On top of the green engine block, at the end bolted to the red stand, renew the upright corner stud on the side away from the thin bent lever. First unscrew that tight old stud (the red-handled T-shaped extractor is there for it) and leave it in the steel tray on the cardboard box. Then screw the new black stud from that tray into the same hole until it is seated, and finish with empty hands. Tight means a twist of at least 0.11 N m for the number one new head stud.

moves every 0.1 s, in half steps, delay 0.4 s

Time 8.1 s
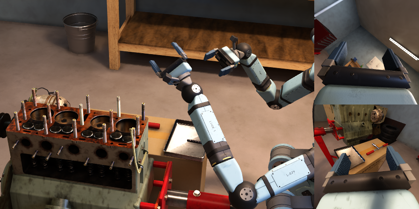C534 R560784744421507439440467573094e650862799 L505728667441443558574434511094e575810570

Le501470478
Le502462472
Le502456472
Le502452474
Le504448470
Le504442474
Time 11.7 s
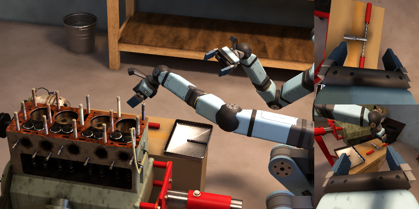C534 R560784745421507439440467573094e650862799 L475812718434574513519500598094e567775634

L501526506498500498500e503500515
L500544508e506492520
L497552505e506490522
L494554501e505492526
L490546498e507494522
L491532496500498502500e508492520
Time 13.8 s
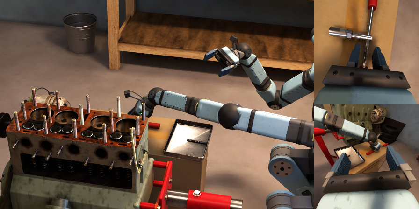C534 R560784745421507439440467573094e650862799 L471841719434574512518500598034e571783646

hold
hold
L500500500500500500466
hold
hold
hold
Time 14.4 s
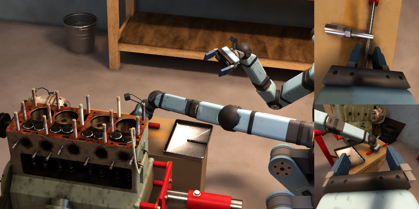C534 R560784745421507439440467573094e650862799 L470844719434574512518500598034e571785646

hold
hold
L502492498500504498500
L505484495498508498500
L511484488497520495500
L520490484497530493500
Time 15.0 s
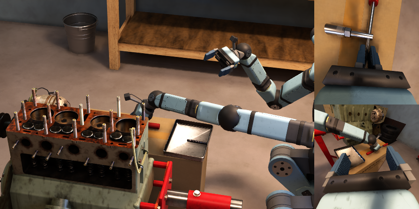C534 R560784745421507439440467573094e650862799 L470844719434574513518500598012e571785646

L521496478497534493500
L523496478497536493500
L523496478497536495500
L523498478497534495500
L523498478499534496500
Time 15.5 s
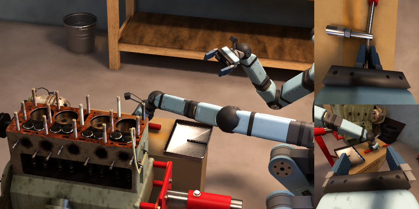C534 R560784745421507439440467573094e650862799 L474842716440577522535500594012e567780634

L525500479499536496500
L523498478501536496500
L523498480502534498500
L523496480504536501500
L523496478504536501500
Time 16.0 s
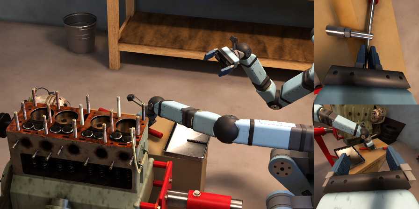C534 R560784745421507439440467573094e650862799 L480842710454580539565500576012e564781617

L524496476504536501500
L524498476506536501500
L523496478507534504500
L523496478507534504500
L520496482505530503500
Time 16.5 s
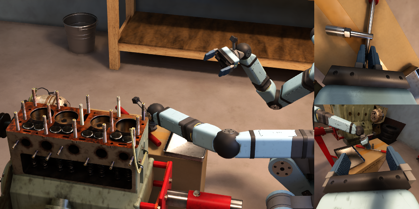C534 R560784745421507439440467573094e650862799 L486842705470579553586499550012e564787604

L516500485505524503500
L510506492503516503500
L505512497502508500500
L502510498
hold
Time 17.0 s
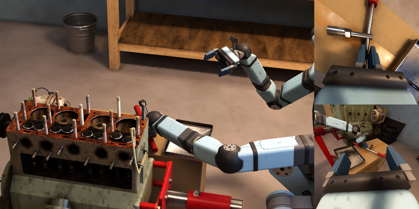C534 R560784745421507439440467573094e650862799 L492841699486575565598500522012e565794595

hold
L500504500500500500532
hold
hold
hold
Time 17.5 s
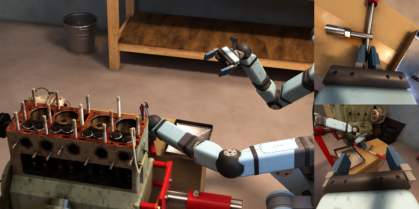C534 R560784744421507439440467573094e650862799 L493843698489574566599500517012e566796595

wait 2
R500496500 L500496500
R500484500e500484500 L500482500e500478502
R500466500e500466500 L500466500e500460502
R502452500e498456500 L500452500e500452502
R500448500e494452501 L500448500e500452500
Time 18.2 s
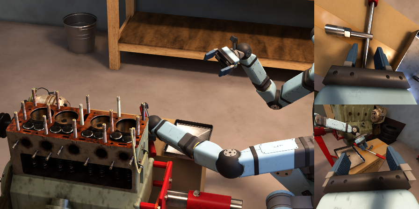C534 R560784745421507439440467573094e650862799 L493844698489574566599500517044e566796595

R500452500e496454501 L500452500e500454500
R500458498e500458502 L500456500e500458500
R500464500e502462500 L500464500e500462500
R500474500e511468498 L500476500e502468502
R500490500 L500490500
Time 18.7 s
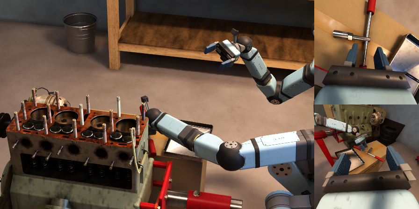C534 R560773745421507439441467573094e649850799 L493832698489574567599500517044e565784595

hold
L500502500
hold
hold
L500500502492508510500
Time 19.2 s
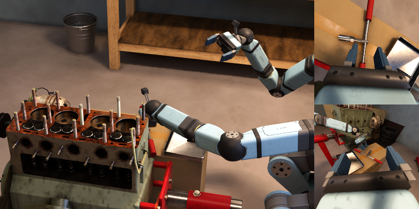C534 R560766744421507439440466573094e650844799 L493826698489574567599500517044e566778595

L499502506483516523500
L499500512476524534500
L501502513468532542500
L499502512464538543500
L499500512460538541500
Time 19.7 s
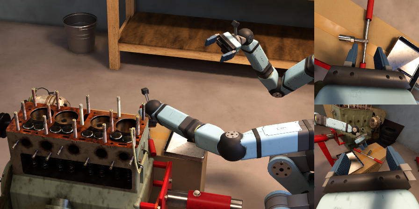C534 R560766744421507439440467573094e650844799 L493826699487576564599506513044e565776596

L499500514459538538500
L499500512457540536500
L499500512456542531500
L499500512455542529500
L501500513451540526500
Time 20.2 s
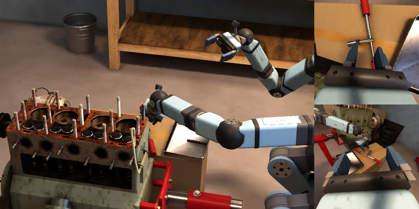C534 R560766744421507439441467573094e650844799 L493826702474586544587541473044e564766604

L499498512450540524500
L501500513451542520500
L500500510451540516500
L500498510455536511500
L502498511461530508500
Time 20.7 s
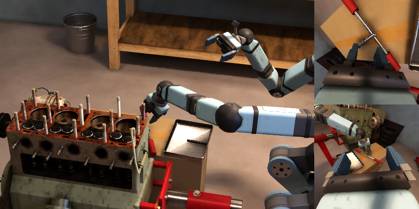C534 R560766744421507439441467573094e650844799 L493826705461590518554538425044e564759618

L501498506472520504500
L501500504481512502500
L500500502489506502500
L500500502496504501500
L500500500
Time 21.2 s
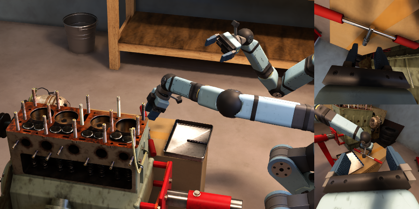C534 R560766744421507439441467573094e650844799 L493826708452588495521506402044e566756630

hold
hold
hold
hold
L482520496500500500496
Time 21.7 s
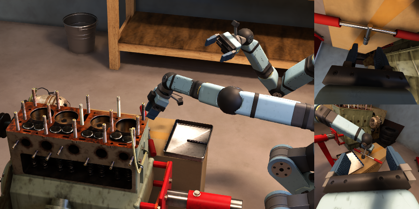C534 R560766744421507439440467573094e650844799 L493826709451587492516500401044e567756632

L465542492500498500500
L459552491
L463550492
L475546494
L486540497
L494532501502498502500
L498522500
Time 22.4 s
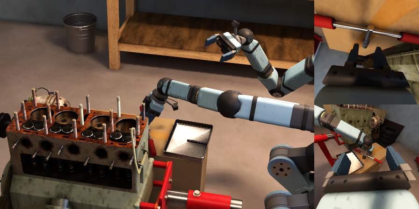C534 R560766744421507439440467573094e650844799 L485835707451587491517500401040e568766637

L500512498500500500500
hold
hold
hold
L500502500
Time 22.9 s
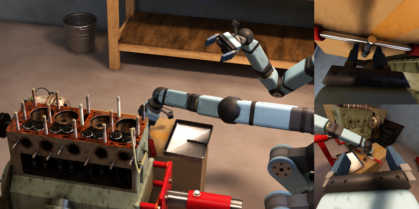C534 R560766744421507439440467573094e650844799 L483844706451587491518500402040e569772640

L500506500
L500510500
L500512500
L500512502
L500514500
L498504500
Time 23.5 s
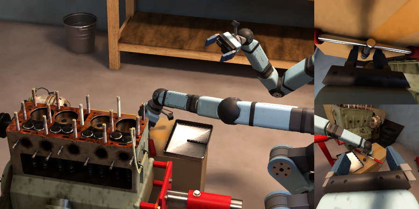C534 R560766744421507439440467573094e650844799 L483845706451587491518500402040e569773640

L498502500
hold
hold
hold
hold
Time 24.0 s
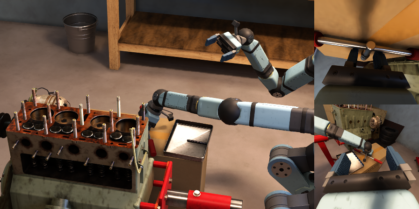C534 R560766744421507439440467573094e650844799 L483846706451587491518500402040e569773641

L500500500500500500460
L500498500
L500496502
hold
L498504500500500500500
hold
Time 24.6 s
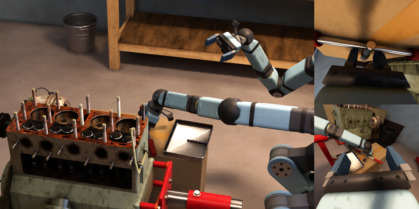C534 R560766744421507439440467573094e650844799 L483846706451587491518500402023e569773641

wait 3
L498480500
L500452498
L506414489503496503500
L515390477507490504500
L523396460517478506500
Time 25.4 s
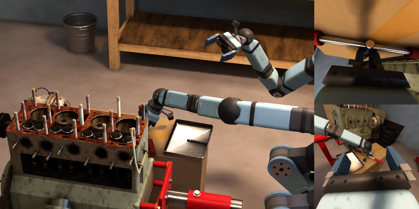C534 R560766744421507439441466573094e650844799 L483845706451587491518500402017e569772640

L530414445525466509500
L534424440530462511500
L536424440532462511500
L536424440530464511500
L533424442530464511500
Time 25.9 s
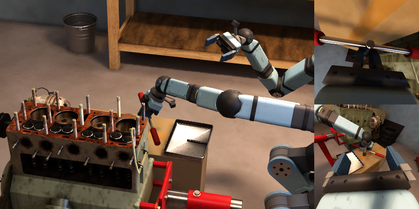C534 R560766745421507439440467573094e650844799 L487822700448585493530510405017e565752622

L533424442533462509500
L536424440535464510500
L536424440535464510500
L536424440535464510500e529466416
L535424442537466508500e532470419
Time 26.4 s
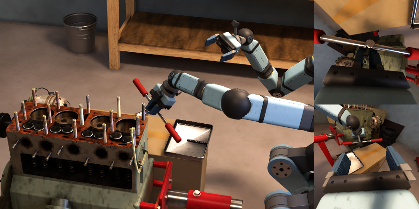C534 R560766744421507439440467573094e650844799 L496803684441581497558540429017e568737597

L535424442537466508500e534478419
L534424440537466508500e536484420
L534424440537468508500e537488422
L533424442538468506500e539492425
L527424440540468507500e542494429
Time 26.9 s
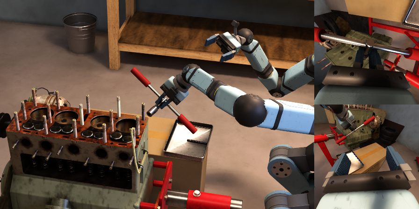C534 R560766744421507439440467573094e650844799 L505784667434576503571563469017e576729574

L518424436540468507500
L508424434540470507500
L502424433540470505500
L498424432542470505500
L498424432542472505500e540508449
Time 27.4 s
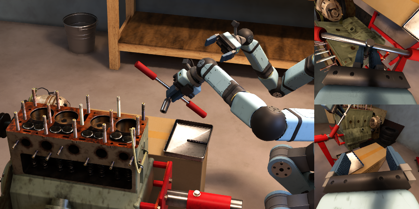C534 R560766744421507439440467573094e650844799 L514764651428569507569570516017e587728554

L500424433540474505500e541504452
L500424434542474505500e538506459
L498426434542474503500e537508461
L498426432542474503500
L498426434542476503500
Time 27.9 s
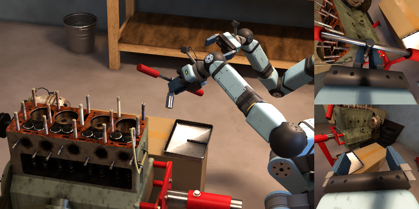C534 R560766744421507439440467573094e650844799 L514744632423563512556557560017e598730538

L497428438542476503500
L488438444543476501500
L460468469538480502500
L429500495530486502500e478502518
L419520513516492501500e465500529
